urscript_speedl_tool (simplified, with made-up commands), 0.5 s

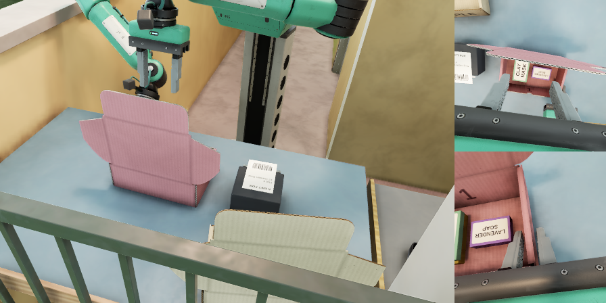R -232 618 802, -21 70 -68, -96 -1 29, 20. L -123 357 672, -4 99 -14, -96 0 29, 60. Base. Camera 1461, 3 62 78, 100 -6 0

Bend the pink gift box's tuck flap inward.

right: speedl(in_tool([-0.001, 0.000, 0.000, 0.00, 0.00, 0.00]), a=5)
right: rq_move(255)
left: speedl(in_tool([0.043, 0.009, -0.003, -0.01, 0.03, 0.00]), a=5)
left: rq_move(115)
set_base([0.000, 0.000, 0.000])
